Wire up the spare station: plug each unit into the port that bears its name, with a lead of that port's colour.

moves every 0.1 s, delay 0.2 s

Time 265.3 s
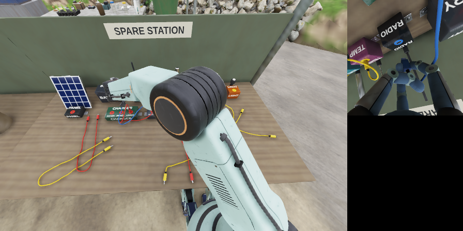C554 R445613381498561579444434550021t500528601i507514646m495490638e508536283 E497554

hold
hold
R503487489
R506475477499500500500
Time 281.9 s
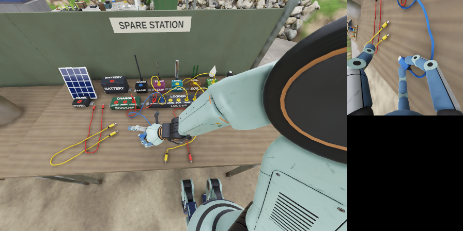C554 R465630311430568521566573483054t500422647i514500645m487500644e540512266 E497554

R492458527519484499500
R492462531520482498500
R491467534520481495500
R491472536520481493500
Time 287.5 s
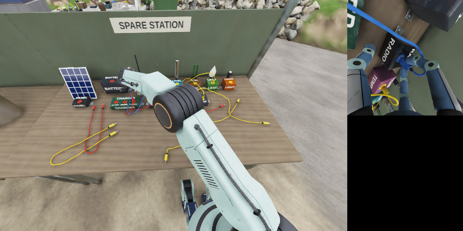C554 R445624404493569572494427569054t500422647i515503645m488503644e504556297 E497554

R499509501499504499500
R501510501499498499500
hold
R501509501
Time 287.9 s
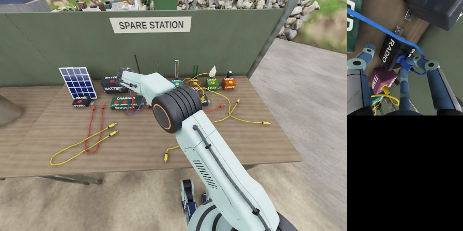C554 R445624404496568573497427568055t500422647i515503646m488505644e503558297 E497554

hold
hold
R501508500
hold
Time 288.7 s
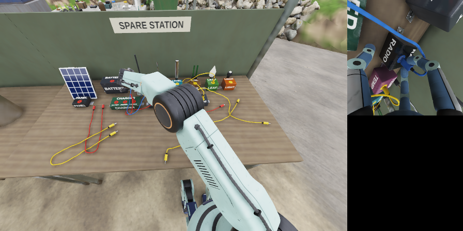C554 R445625404494568573495427568055t500422647i516504646m489505644e504556297 E497554

hold
hold
hold
Ri484497494m515495494
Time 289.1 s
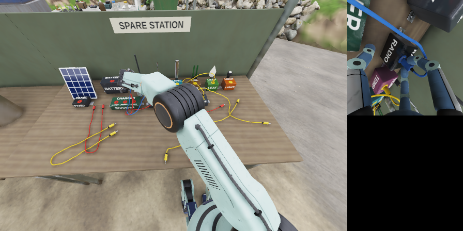C554 R445625403494568573496427568055t500422647i516504646m489505644e504556297 E497554

Ri479493488m519490486
hold
hold
Rm519493488
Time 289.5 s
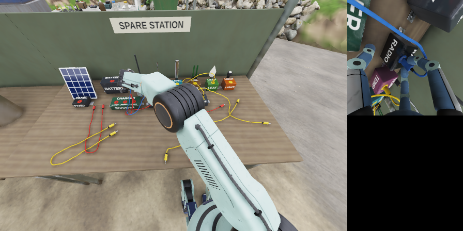C554 R445625403494568573495427568055t500422647i516504645m489504644e504556297 E497554

hold
Ri479495490
hold
hold
hold
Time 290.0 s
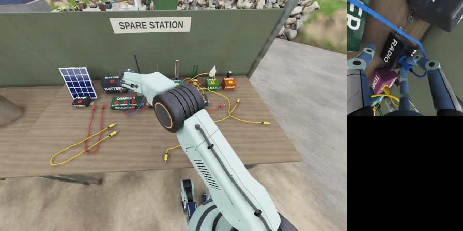C554 R445625403494568573495427568054t500422647i516502645m489503643e504556297 E497554

R502510503
R502512505
R502513504
R501514503
hold
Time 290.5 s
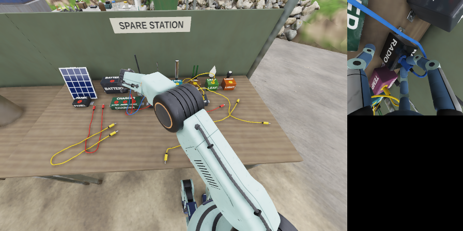C554 R445625404494568573496427568054t500422647i516503645m489503642e504556297 E497554

hold
hold
R502510502
R502511503
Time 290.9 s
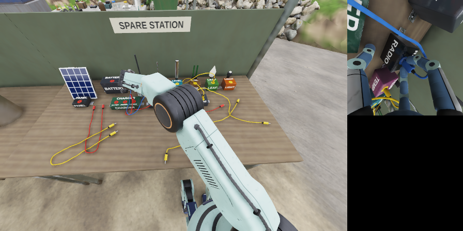C554 R445626404494568573495427568054t500422647i516503645m489502642e504557297 E497554

R502512503
R501513502
hold
hold
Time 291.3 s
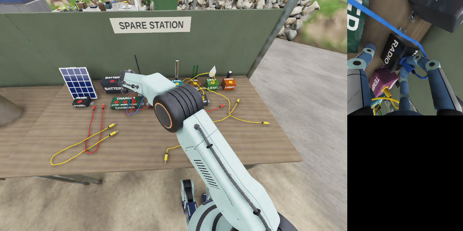C554 R445626404494568573496427568054t500422647i516503645m489503642e504557298 E497554

R501508503
R500504504
R499502504
R499501503
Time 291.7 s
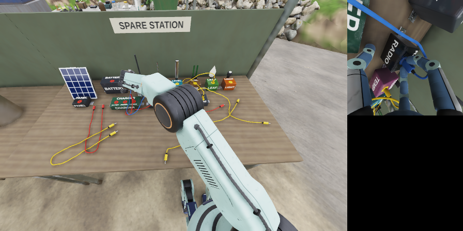C554 R445626404494568573495427568054t500422647i516502645m489502642e504557297 E497554

R500501502
hold
hold
Ri498502498m502501497
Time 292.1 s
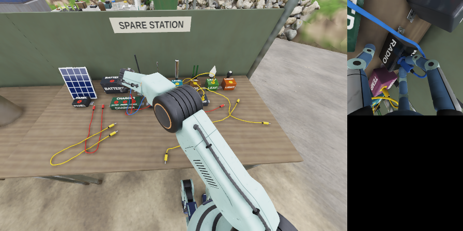C554 R445625405495569572495428569054t500422647i515500644m488500642e504558297 E497554

Ri509506498m491506498
Ri509506498
R500501500i509506498m490505498
Ri506504501m492505501
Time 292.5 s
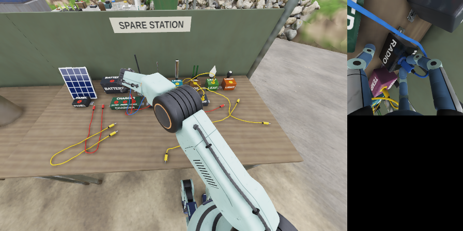C554 R445626405495569572495428569059t500422647i520503643m485503640e504558297 E497554

Rt500498499i499503503m498504504
Ri495503504m504502504
Rt500498500i493502503m506501504
Rt500499500m504501504
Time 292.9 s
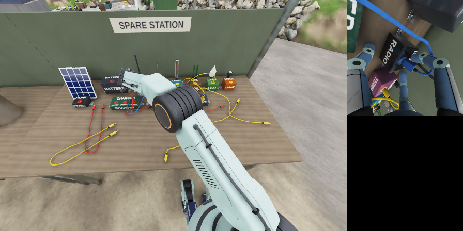C554 R445626405495569572495428569070t500421647i525508644m477509642e504558297 E497554

Rt500499500i497501501
Ri497501500
Ri496501500
Ri495501500
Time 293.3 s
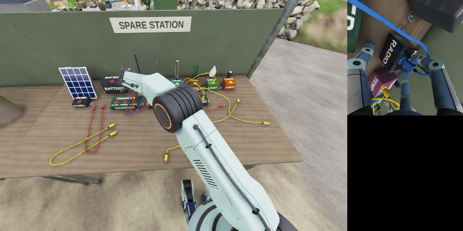C554 R445626405495569572495428569066t500420647i520510647m481510646e504558297 E497554

hold
Ri496500499
Ri498498498
Ri499497498
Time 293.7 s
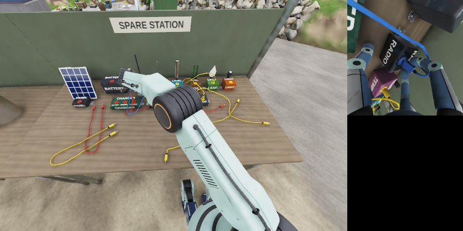C554 R445626405495569572495428569065t500419647i517511647m482510647e504558297 E497554

R500495500i501497498
R500489500i502497498
R499485499i503499499
R499486499i503502501
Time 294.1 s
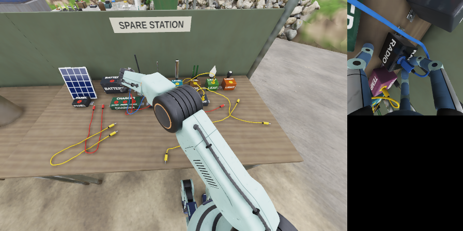C554 R445625405495569572495428569065t500419647i518508645m482510647e504558297 E497554

R500491499i502504502
R500496500i499503502
hold
Ri498500500
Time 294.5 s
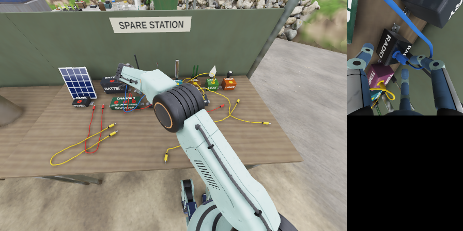C554 R445620404495569572495428569067t500419647i520510646m482510647e504556296 E497554

hold
hold
hold
R498500501
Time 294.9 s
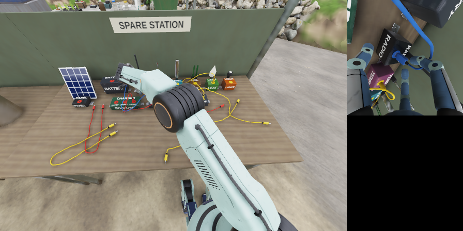C554 R445620404495569572495428569066t500419647i518510646m482510647e504556296 E497554

R497499502
R498500502
hold
hold
hold
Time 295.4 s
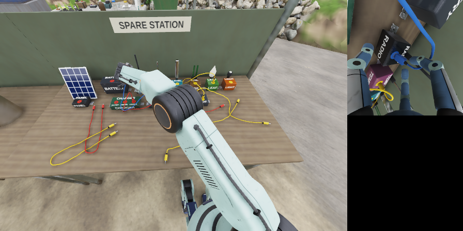C554 R444620405495569572495428569066t500419647i518510646m482510647e504557297 E497554

hold
Rt500514500i488494499m512493498
hold
Ri488493498m512493498
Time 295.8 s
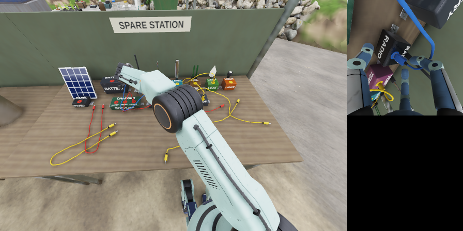C554 R444620405495569572495428569065t500420647i518510646m482510647e504557297 E497554

Ri493496498
R500500500i490495496m511495497
Ri486493493m515494494
Ri482492489m518493490
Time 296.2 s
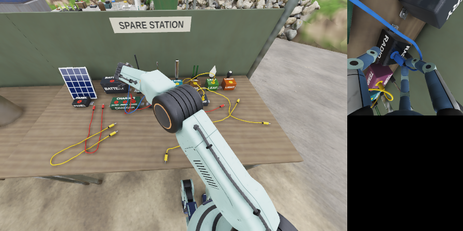C554 R444619405495569572495428569041t500433647i509504647m491504646e504557297 E497554

Ri479493487m520493487
Ri477495486m521495487
Ri476497486m521497487
hold
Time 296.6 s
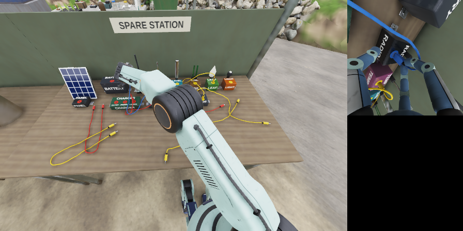C554 R444619405495569572495427569039t500433647i509502646m493501646e504557297 E497554

hold
R501507498
R502513497
R501517496
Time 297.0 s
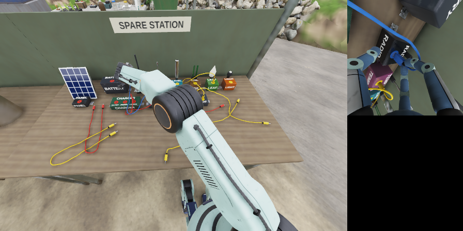C554 R444619405495569572495427569039t500433647i508503646m492503646e504557297 E497554

R500519498
R500518499i496493496m506493496
Ri493486493m510486492
Ri490478489m511482491
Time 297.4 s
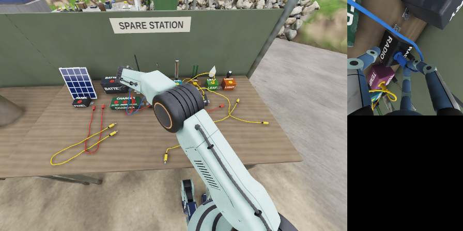C554 R444621404494568573495426568046t500433647i507510647m492510647e504556297 E497554

Ri489475488m511483492
Ri490476488
Ri490477488
R500517498
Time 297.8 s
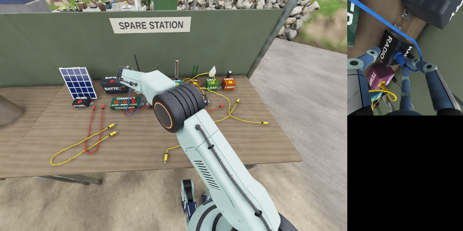C554 R444621404494568574496426567041t500433647i509505646m493506646e504555297 E497554

R500520498
R500522498
Ri491497497
Ri486495495
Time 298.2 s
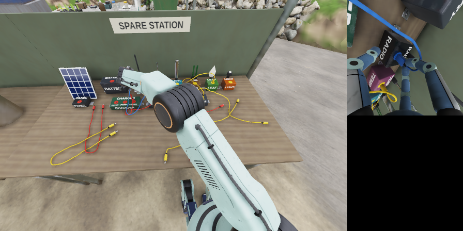C554 R444622405494567574496426567041t500433647i509504646m493506646e504556297 E497554

Ri485493494
Ri486488493
Ri487483491
R500513501i487479488
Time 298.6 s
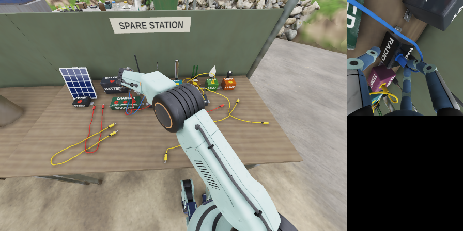C554 R444622404494567574496426567046t500433647i507510647m491511647e504556297 E497554

R500507502
R500502503
R500499502
R500500500i495500497
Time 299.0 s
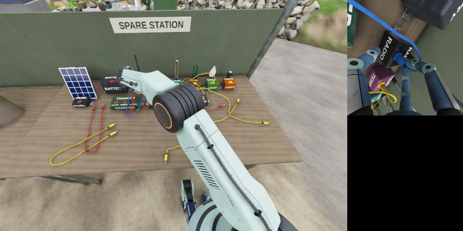C554 R444621405494568573496427568041t500433647i508504646m491505647e504556296 E497554

Ri491504496m511490492
R500502499i488507494m511489491
Ri484507493m511487491
Ri482506491
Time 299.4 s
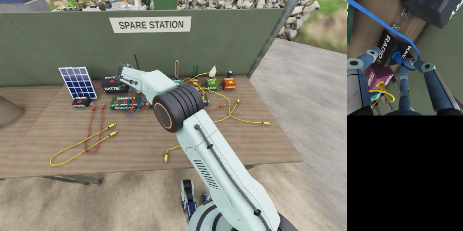C554 R445620405495569572495427569039t500433647i508501645m492501646e504556297 E497554

Ri481502491m511487491
hold
Ri503493501m511487491
Ri505492501
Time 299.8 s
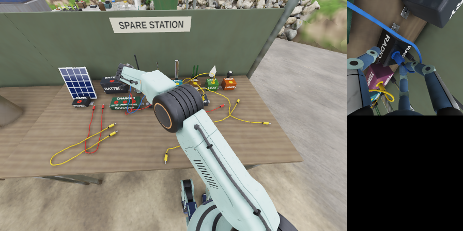C554 R445620405495569572495427569039t500433647i501507643m492500645e504557297 E497554

Ri503495500m511487490
Rm510487490
Rt500515500i503500502m500506502
R498503496t500519500i503500502
R498499493t500517500
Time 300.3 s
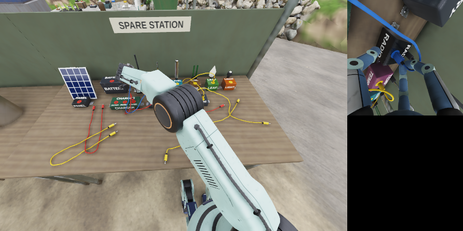C554 R445620406495569573495427568037t500433647i505504645m494498645e504557297 E497554

R500488486t500512500
R502478477500499499500t500512500
R503473472499496493500t500512500i499499499
R503475474499492485500t500512499
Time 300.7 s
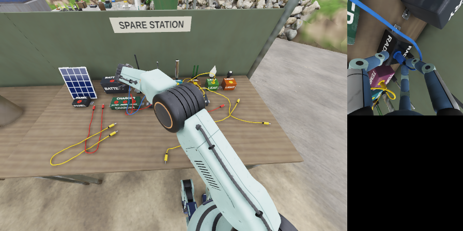C554 R445619402495569572495428569029t500454647i509505648m491504648e505553295 E497554

R501482480498489478500t500513499
R500487485497487473500t500512500
R499491486495485471500t500511500
R499492486494485471500t500509500i507505499m492505499
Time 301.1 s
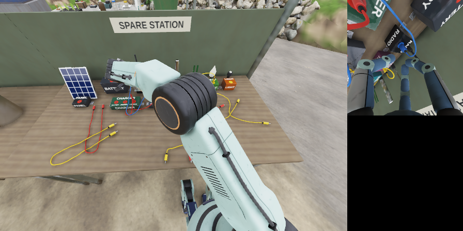C554 R446608392501570571474431568016t500469646i508504647m493504647e506543289 E497554

R499492485493485472500
R498493484492485473500
R497493482491485473500
R497493481489485473500
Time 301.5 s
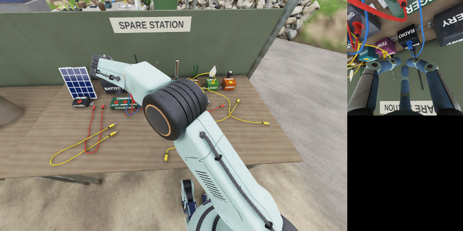C554 R446604386515572568434457561015t500481646i512507646m488506646e501546287 E497554

R497494478488484475500
R496494476487484476500
R495494472486484476500
R494496469485484477500
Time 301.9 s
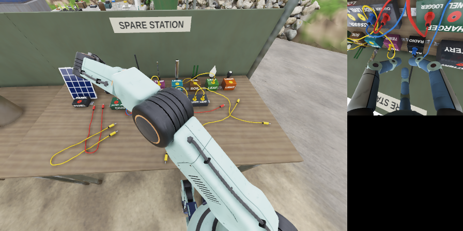C554 R445601377529573562411496546019t500482646i515509646m485508646e496550285 E497554

R493496466484483478500
R492496463483483479500
R492496460484484480500
R490497456484483481500
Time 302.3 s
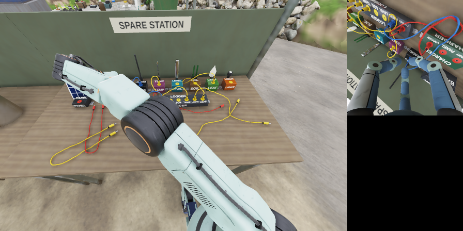C554 R443599363540574554408536519019t500482646i515509646m485508646e490553281 E497554

R489498454484484482500
R488499452485484482500
R487501450486484484500
R487501448488485485500
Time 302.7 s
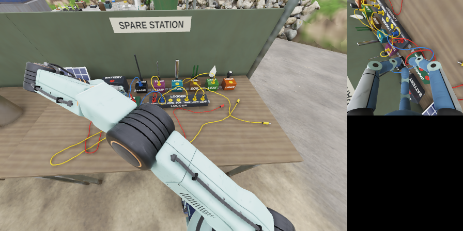C554 R439597345548573548422561485019t500482646i515509646m485508646e486552274 E497554

R486502446491488488500
R484502448494492492500
R484502452496496496500
R485503459
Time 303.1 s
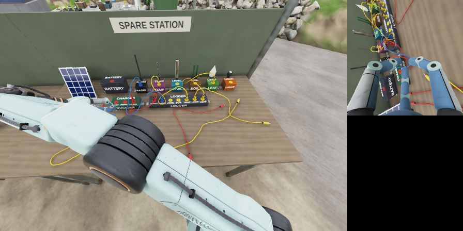C554 R434598322554570547443571459019t500482646i515509646m485509646e482549264 E497554

R491502477
hold
hold
hold
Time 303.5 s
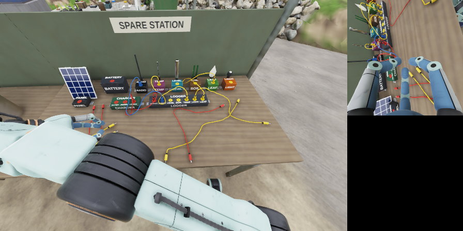C554 R428598306555569547448572455019t500482646i515509646m485509646e478550257 E497554

hold
B504505500
R500500500 B511512500
B518520500
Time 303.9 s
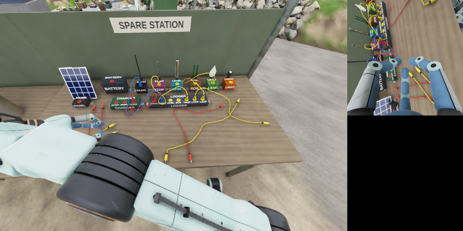C554 R428598306555570546447572455019t500482646i515509646m485509646e478550257 E497554

R498502502500500500500 B523526500
B527531500
B528532500
B527530499
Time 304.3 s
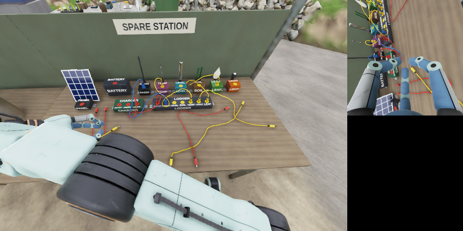C554 R428598306555570547447572455019t500482646i515509646m485509646e478550257 E497554

B524527499
B519522500
B513515500
B506507500
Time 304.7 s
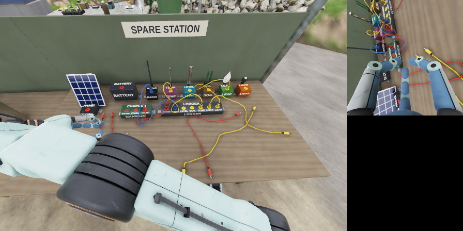C554 R428599306555570547447572455019t500482646i515509646m485509646e478550257 E497554

hold
hold
hold
hold
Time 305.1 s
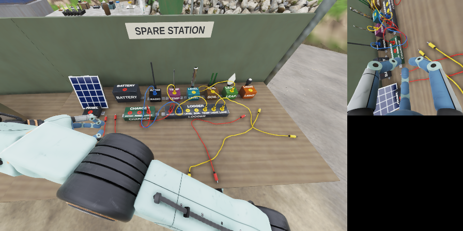C554 R428599306555570547447572455019t500482646i515509646m485509646e478550257 E497554

hold
hold
R498505510500501501500
R496513518501502503500
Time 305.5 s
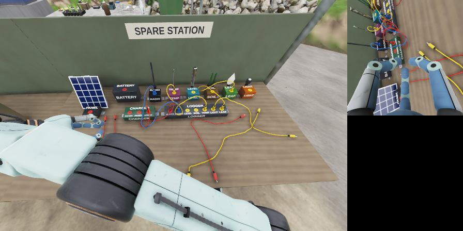C554 R428599306555570547447572455019t500482646i515509646m485509646e478550257 E497554

R499530509501503502500
R502546494500503500500
R503553490500503498500
R502555493499503498500
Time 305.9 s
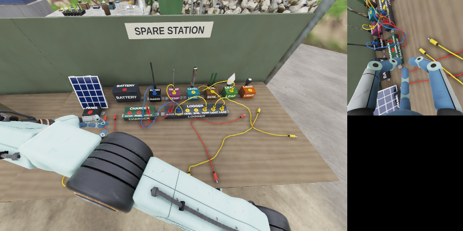C554 R427608309555570545444571457019t500482646i515509646m485509646e477553259 E497554

R501544497499502499500
R500532499
R500519500
R500508500
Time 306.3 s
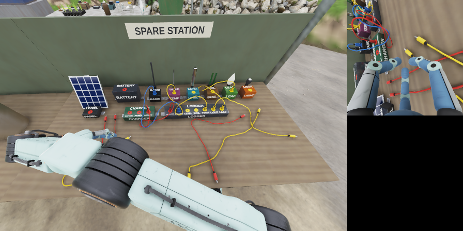C554 R428629306558569543444572459019t500482646i515509646m485509646e474561260 E497554

R500502500
R500501500
hold
hold
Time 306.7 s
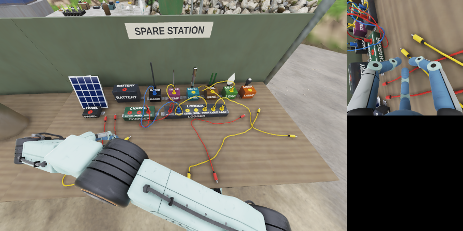C554 R428632307558570543444572459019t500482646i515509646m485509646e473563261 E497554

hold
R506506501500497500500
R512512503500495500500
R514512506
R511511508500499500500
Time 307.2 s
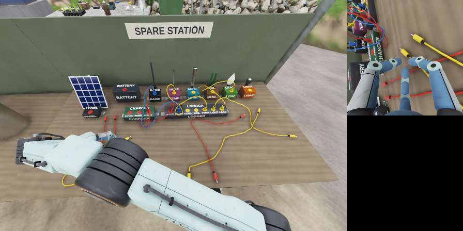C554 R429634307557570544445572458019t500482646i515509646m485509646e474561261 E497554

R507512507
R505512504
R502508502
R500505501i501501501m499501501
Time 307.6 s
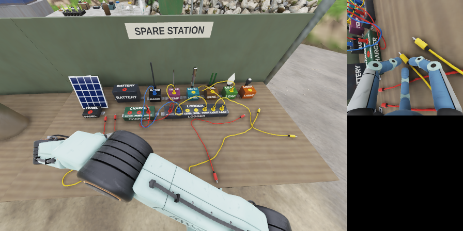C554 R434639310556570545446572456019t500482646i515509646m485509646e476559263 E497554

hold
Rm498504502
Ri501505502
Rm498505502
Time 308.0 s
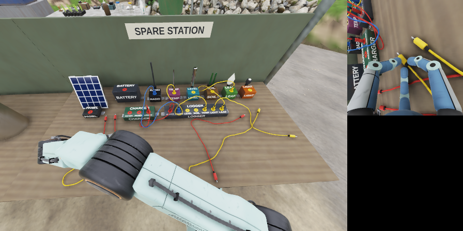C554 R434641310556570545446572456017t500482646i515506645m486506645e475559263 E497554

Ri489496499m511496499
Ri482493491m518492491
Ri484494491
Ri489498494m512498493
Ri490501496m511501495
hold
